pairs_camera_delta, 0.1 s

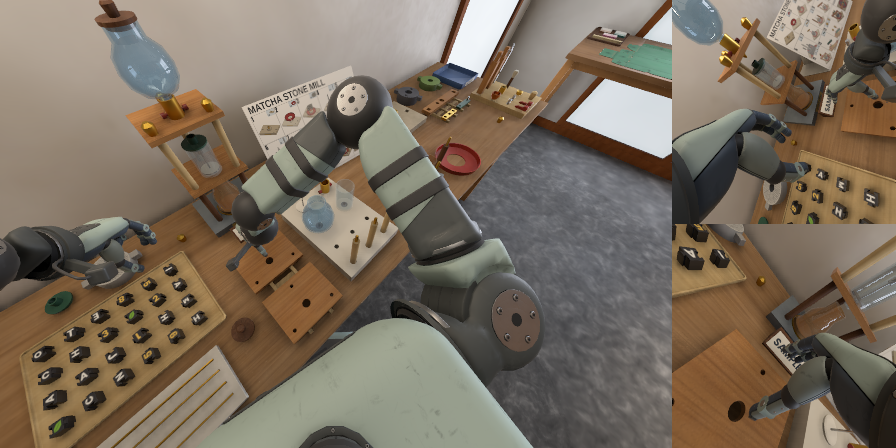R -226 51 622, 0 54 84, -70 -60 39, 81, tips 13 -8 104, 17 85 105, 4 88 105, -10 88 102. L -349 53 403, 1 54 84, 15 83 -53, 40, tips 13 -13 104, 20 -66 105, 5 -66 105, -9 -34 56. Base. Head -32 57. Camera 629, 0 -54 -84

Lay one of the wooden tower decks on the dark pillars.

R: position x=+1 y=+3 z=+6 thumb thumb_x=+0 thumb_y=+0 thumb_z=+0 index index_x=+0 index_y=+2 index_z=+0 middle middle_x=+0 middle_y=+0 middle_z=+1 ring ring_x=+0 ring_y=+0 ring_z=+0 | L: position x=+0 y=+0 z=+0 grip=-1 thumb thumb_x=+0 thumb_y=-1 thumb_z=+0 index index_x=+0 index_y=+0 index_z=+0 middle middle_x=+0 middle_y=+0 middle_z=+0 ring ring_x=+0 ring_y=+0 ring_z=+0 | base forward=+0 left=+0 turn_left=+0.0 | head pan=+0.2 tilt=+0.0
